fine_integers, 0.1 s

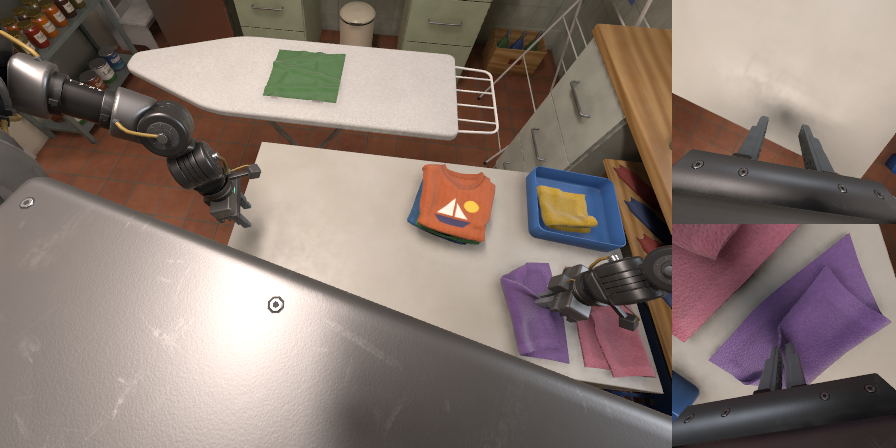R 422 -395 817, 1 7 -100, -97 22 0, 7. L 346 359 881, 8 -16 -98, -88 -48 1, 44. Base. Camera 108 22 1530, 41 16 -90, 36 -93 0
42154,-39489,81690,-19226,24129,735,681,34602,35934,88083,26174,-15426,2294,4359,0,0,0

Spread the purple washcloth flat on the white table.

41837,-38662,84945,-19239,24132,734,689,34585,35978,88076,26171,-15425,2303,4359,-9,0,0
